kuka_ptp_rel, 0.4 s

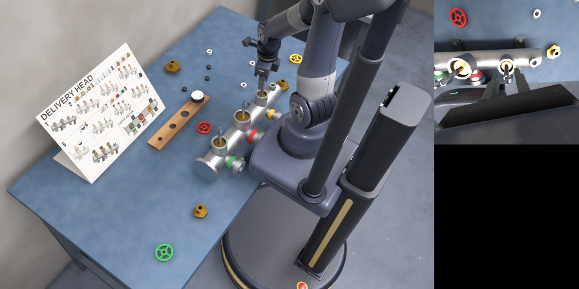R joints 25 12 126 0 42 -40, 287 -107 1003, 0 -1 -100, 27 -96 1, 34. Torso joints 578. Base. Camera -166 812 2026, 33 -48 -81, -81 -59 2

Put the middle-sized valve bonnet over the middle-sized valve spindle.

PTP_REL {A1 6.17, A2 -4.99, A3 -6.67, A4 0.35, A5 11.86, A6 -15.94}
GRIP(48.1)
